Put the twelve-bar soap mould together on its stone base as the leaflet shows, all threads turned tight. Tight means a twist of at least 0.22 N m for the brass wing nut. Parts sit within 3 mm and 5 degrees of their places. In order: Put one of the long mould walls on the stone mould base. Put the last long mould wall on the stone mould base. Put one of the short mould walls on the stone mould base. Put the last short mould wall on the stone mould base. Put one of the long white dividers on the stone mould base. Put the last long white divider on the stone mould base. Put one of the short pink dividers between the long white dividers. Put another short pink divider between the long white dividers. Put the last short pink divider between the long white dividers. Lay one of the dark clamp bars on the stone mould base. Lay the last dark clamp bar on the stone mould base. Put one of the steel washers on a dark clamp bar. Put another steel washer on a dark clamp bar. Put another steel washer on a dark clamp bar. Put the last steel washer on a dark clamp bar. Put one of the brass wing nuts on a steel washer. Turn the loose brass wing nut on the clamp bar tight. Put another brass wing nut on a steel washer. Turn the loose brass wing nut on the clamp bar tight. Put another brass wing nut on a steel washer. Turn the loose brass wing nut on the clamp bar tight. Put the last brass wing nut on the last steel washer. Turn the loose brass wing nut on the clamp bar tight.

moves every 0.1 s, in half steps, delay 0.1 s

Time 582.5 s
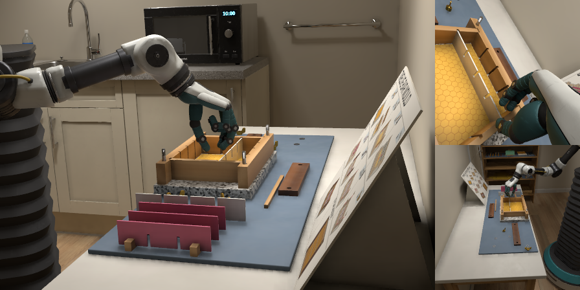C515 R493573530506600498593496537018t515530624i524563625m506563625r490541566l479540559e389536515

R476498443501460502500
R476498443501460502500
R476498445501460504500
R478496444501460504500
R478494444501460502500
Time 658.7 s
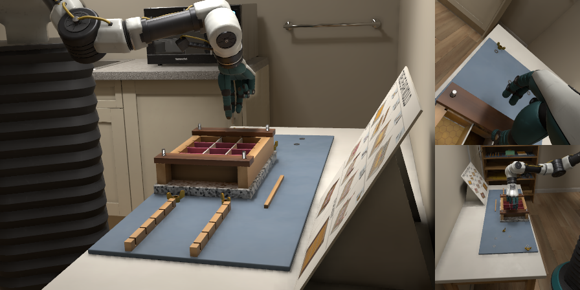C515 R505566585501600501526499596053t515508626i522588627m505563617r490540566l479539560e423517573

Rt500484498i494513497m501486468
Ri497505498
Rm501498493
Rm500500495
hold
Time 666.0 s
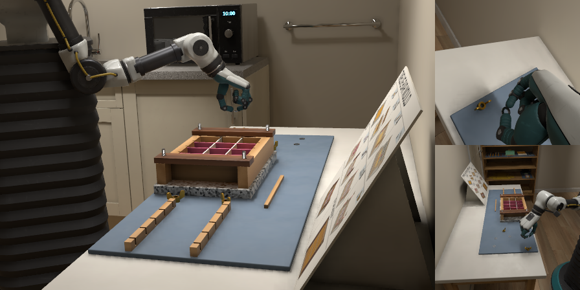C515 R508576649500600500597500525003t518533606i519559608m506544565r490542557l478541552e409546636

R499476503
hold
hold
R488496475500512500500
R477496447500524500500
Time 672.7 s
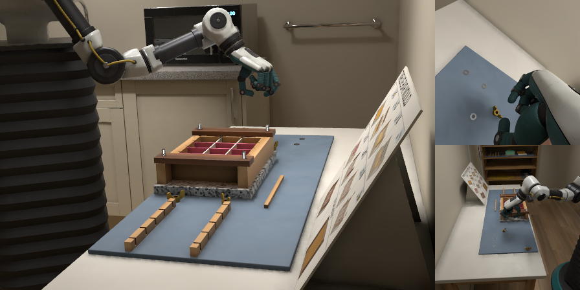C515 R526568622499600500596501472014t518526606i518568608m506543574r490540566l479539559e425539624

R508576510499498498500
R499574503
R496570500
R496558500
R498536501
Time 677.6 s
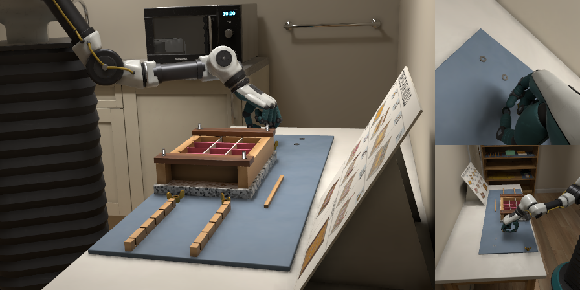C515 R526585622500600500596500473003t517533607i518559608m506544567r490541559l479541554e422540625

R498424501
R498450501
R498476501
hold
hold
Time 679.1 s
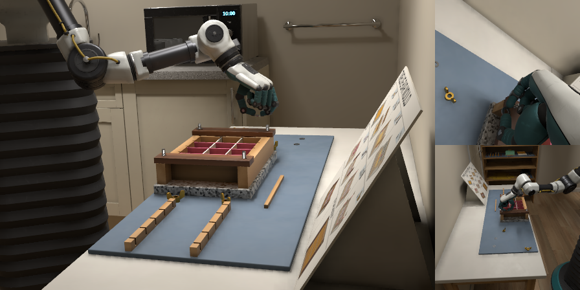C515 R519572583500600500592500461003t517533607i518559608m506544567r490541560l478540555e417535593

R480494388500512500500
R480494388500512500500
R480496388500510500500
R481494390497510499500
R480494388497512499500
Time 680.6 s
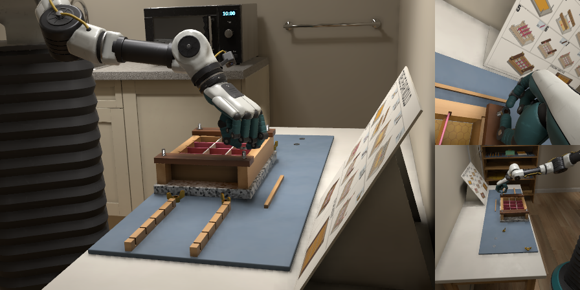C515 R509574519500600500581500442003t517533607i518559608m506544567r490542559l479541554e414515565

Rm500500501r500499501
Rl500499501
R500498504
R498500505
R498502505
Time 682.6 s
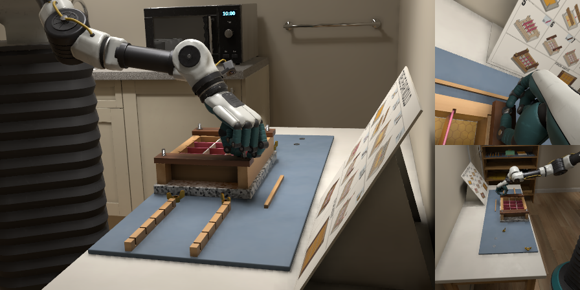C515 R509579519500600500581500442003t517533607i518559608m506544567r490541560l479540555e417517568

Rt500496501i499504500
R497496503t500494501i499506500
Rt500495500i499509500m500500502r500500502l500500502
Rt500496499m500500505l500499502
Rt500497499m500500505r500500502l501499503
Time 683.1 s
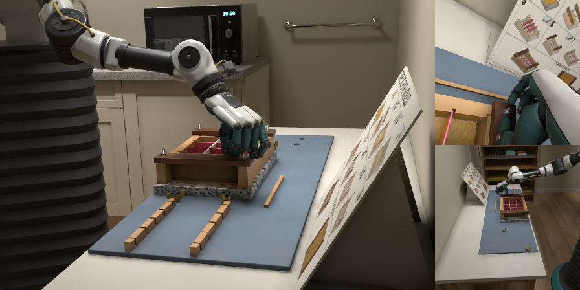C515 R509579519500600500581500442014t517527607i517568608m506544570r490541562l478539556e416517568

R497488503t500499500i500500499m500500504r500500502
R497474503i500499500
R499462503t500501500r500500502l500500502
R497462503
R497470503r500500502
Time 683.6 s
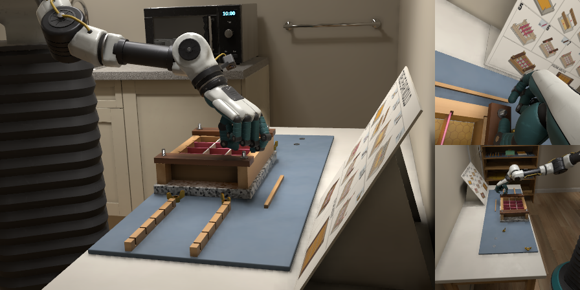C515 R509573519500600500581500442015t517526606i517568608m506544574r490541565l479539559e414515565

R496482501r500499501
hold
hold
hold
B503501500
B512504500
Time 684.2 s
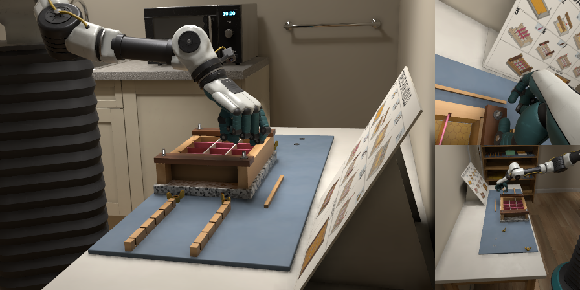C515 R509572519500600500581500442014t517527606i517568608m506544574r490540566l479539560e414514565

B524507500
B533509500
B536510501
B533510501
B525508500
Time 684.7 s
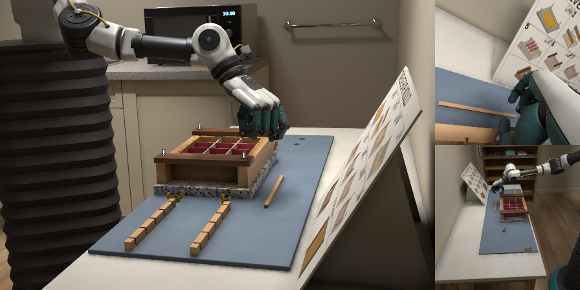C515 R521572526500600500581500442014t517527606i517568608m506544574r490540566l479539560e426514572

R488494496 B513504500
hold
hold
hold
hold
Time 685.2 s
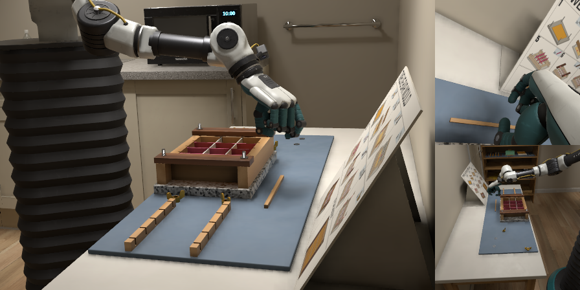C515 R526572529500600500582500442014t517527606i517568608m506544574r490540566l479539560e431513575

hold
hold
hold
hold
hold
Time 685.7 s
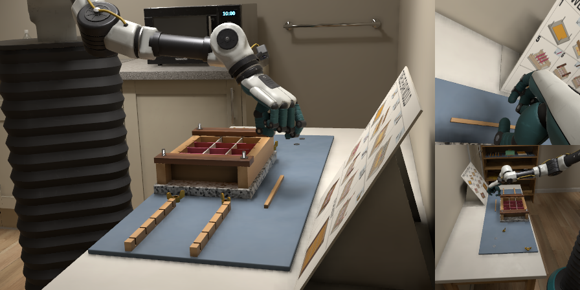C515 R527572530500600500582500442014t517527606i517568608m506544574r490540566l479539560e432514575

hold
R499496509
R505496535500496500500
R512496564500492500500
R519498593500490500500
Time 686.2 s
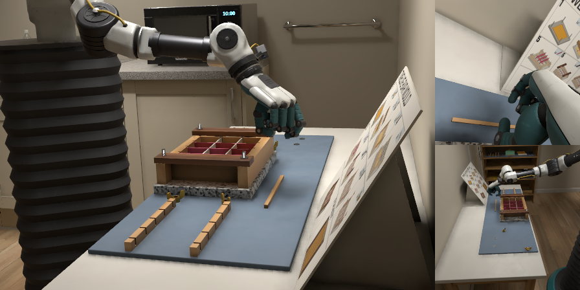C515 R528572533500600500582500443014t517527606i517568608m506544574r490540566l479539560e431515576

R521498608500490500500
R523498615500488500500
R523498615500488500500
R526498616500486500500
R526498616500486500500
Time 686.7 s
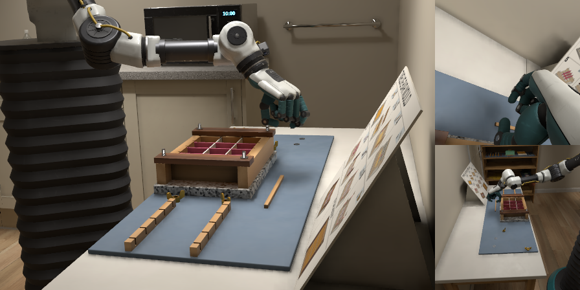C515 R534572560500600500588500452014t517527606i517568608m506544574r490540566l479539560e432525585

R525498615500488500500
R523498613500488500500
R523498615500488500500
R525498613500486500500
R525498615502486499500
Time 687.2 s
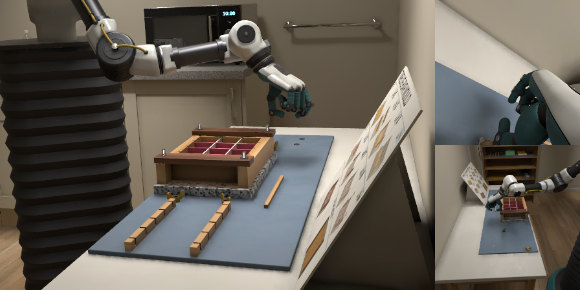C515 R540572588500600499592500462014t517527606i517568608m506544574r490540566l479539560e438534604

R525500613500488500500
R523506609500488500500
R520516602500490500500
R515536576500492500500
R509554550500494500500
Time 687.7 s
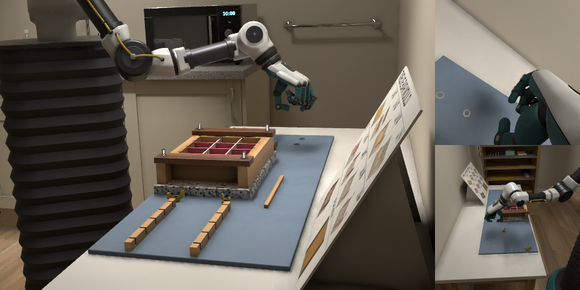C515 R547575615500600500596500471014t517527606i517568608m506544574r490540566l479539560e444537624

R503562525
R499556509
R496534501
R496512501
R496498501
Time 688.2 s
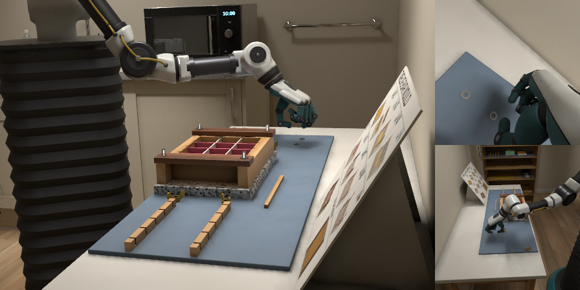C515 R548588619500600500596500473014t517527606i517568608m506544574r490540566l479539560e444538628

hold
hold
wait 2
R500496500
hold
hold
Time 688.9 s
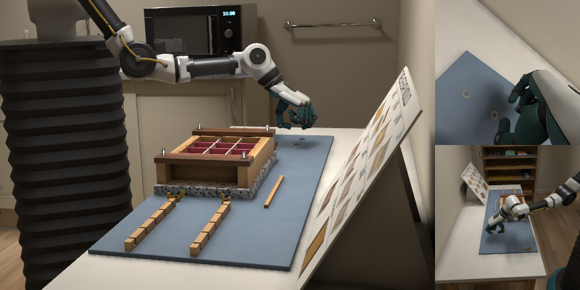C515 R548588619500600500596500473014t517527606i517568608m506544574r490540566l479539560e444538628

hold
R498514501
R498530501
R498542501
R499540503
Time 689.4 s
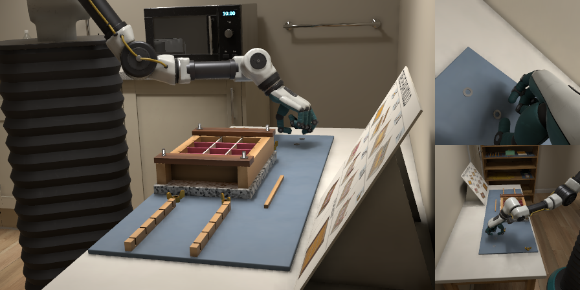C515 R548593619500600500596500473014t517527606i517568608m506544574r490540566l479539560e445537629

R499532503
R498520501
R498508501
hold
hold
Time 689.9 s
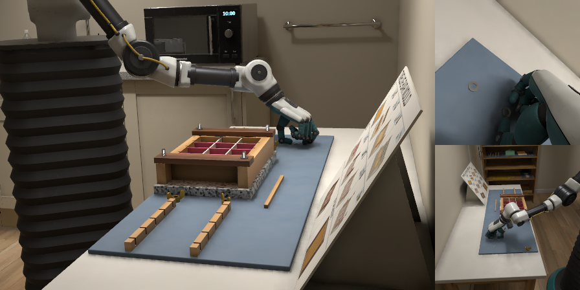C515 R548599619500600500596500473014t517527606i517568607m506544574r490540566l479539560e446537630

hold
Rt500505500i500495500
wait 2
Ri500496501
Rt500501500i500496501
Rt500502500i500495500
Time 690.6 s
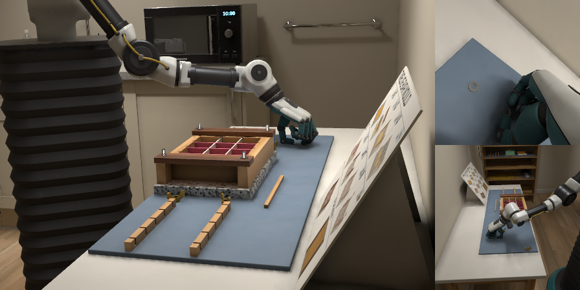C515 R549598619500600500596500473007t517532606i518563608m506544574r490540566l479539560e446537630

Rt500503500i501495500
R494500502t500503500i501495500
Rt500503500i500495500
Rt500499499i500499499
Rt501502498i501497498m500500498r500500498l500501498
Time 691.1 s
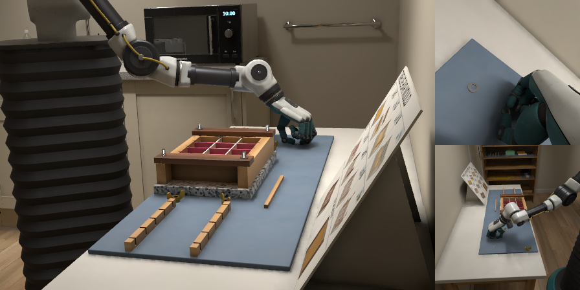C515 R549598619500600500596500473003t517534607i518559609m506544574r490540566l479539560e446537630

Ri501496498m500500497r500500497l501500497
Rt500504498m500500497l501500497
Rm500500497r500500497l501500497
Rm500500497r500500497
Rm500500497l500500498
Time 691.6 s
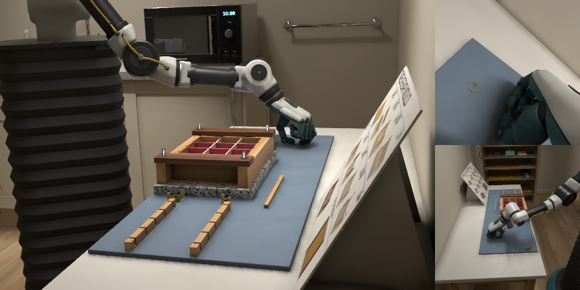C515 R548598619500600500596500473003t518533606i519559608m506544570r491540562l479539556e446537630

Rm500500497r499501497l500501498
hold
R496492501m500500497
R496484501m500501498r500501499l500501499
R496474501
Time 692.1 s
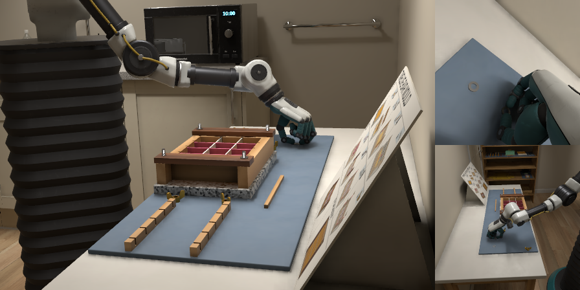C515 R548598619500600500596500473003t517534606i518559608m507544565r490541558l479540553e445537630

R498466501
R498448501t500502499m500500501r500501500
R498430501i500497498m500499502r500500501l500500501
R498412501m500499502
R498408501m500500502r500500502l500499502
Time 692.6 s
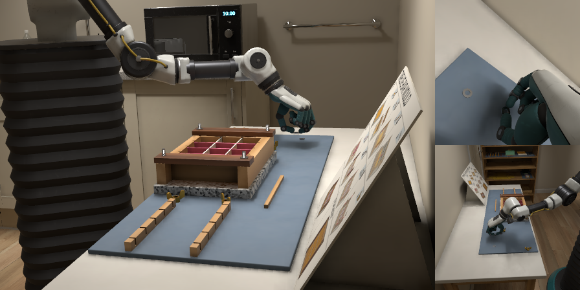C515 R548587619500600500596500473003t517533606i518559608m506544566r490542558l478541553e444537627

R499418503
R499436503
R498464501
R498484501
hold
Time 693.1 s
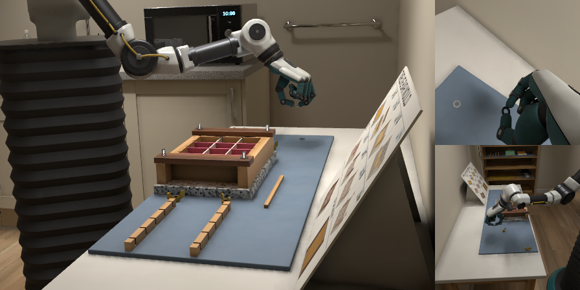C515 R548572619500600500596500473003t517533606i518559608m506544567r490542560l478540555e445536626

hold
hold
hold
R497496503
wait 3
R484496474
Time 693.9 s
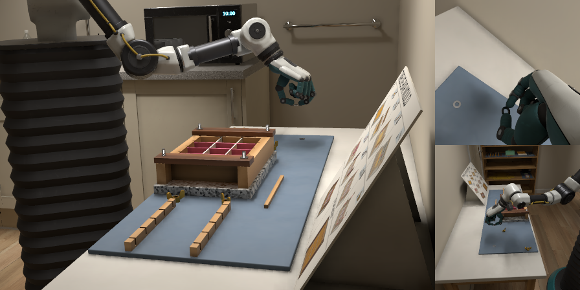C515 R548572619500600500596500473003t517533606i518559608m506544567r490542560l478540555e445536626

R467496444
R451494418502500499500
R445494408
R443494402
R444494401
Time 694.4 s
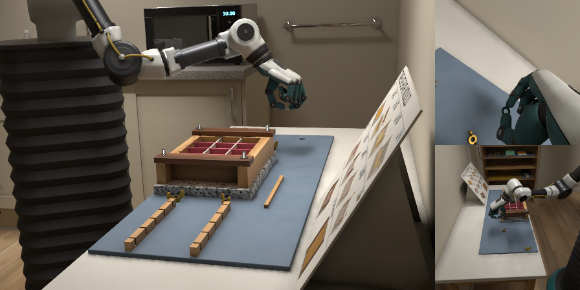C515 R537572600500600500596500473003t517533606i518559608m507544567r490542560l478540555e434536605

R444494401
R446496405
R456504427
R470514451
R484512476
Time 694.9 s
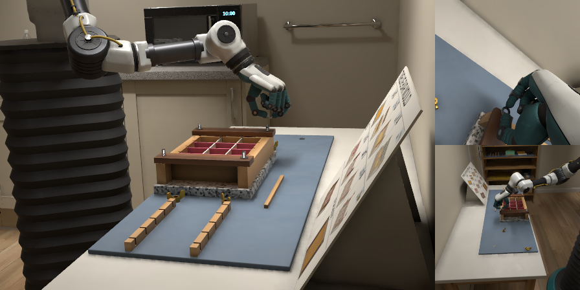C515 R526573580500600501596500473003t517533606i518559608m507544567r490542560l478540555e421526581

hold
R501498502
hold
hold
hold
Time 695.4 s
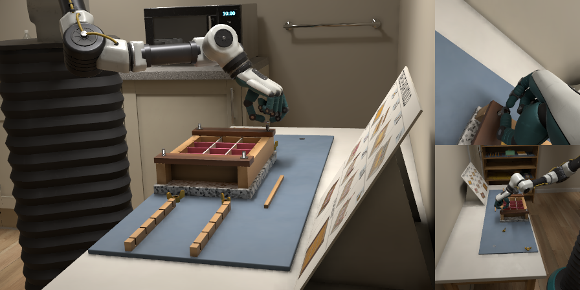C515 R525574578500600500596500473003t517533606i518559608m507544567r490542560l478540555e421525580

R498498501
R498500501
R499502503498500501500
R501504502
R501504502
R501504502
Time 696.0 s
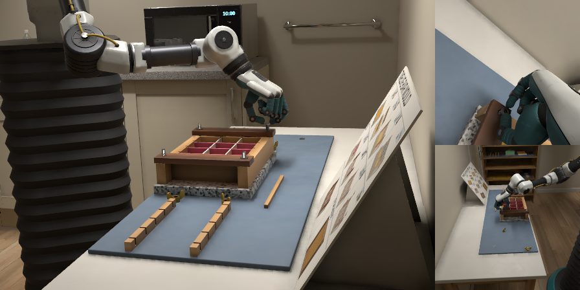C515 R525575578500600500596500473003t517533606i518559608m507544567r490542560l478540555e421526581

R499506503
R499506503
hold
hold
hold
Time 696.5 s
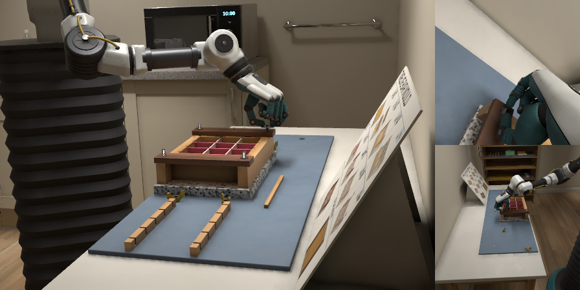C515 R525577578500600500596500473003t517533606i518559608m507544567r490542560l478540555e421527582

R498500501
R498504501
R499506503
R499506503t500501500
Ri500499500
R498502501t500499500i500501500
